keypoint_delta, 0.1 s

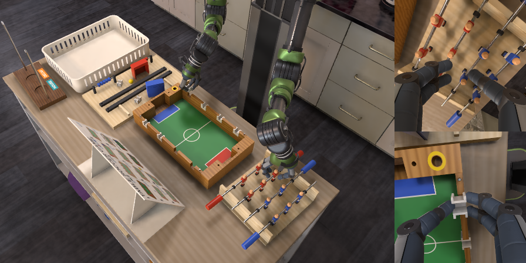R -25 1080 1111, -9 99 14, 74 -3 67, 14, tips 0 -16 145, 12 15 146, -12 14 147. L 286 1035 627, -6 99 8, 92 9 -37, 23, tips 0 21 145, 12 -20 147, -12 -20 147. Base. Camera 2056, 1 78 62, 100 -1 0

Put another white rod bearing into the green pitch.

R503506500513501508493502490t500514495i500490496m500487495 L500500500504500498496500502t500500501i500500500m500500500 B500500500
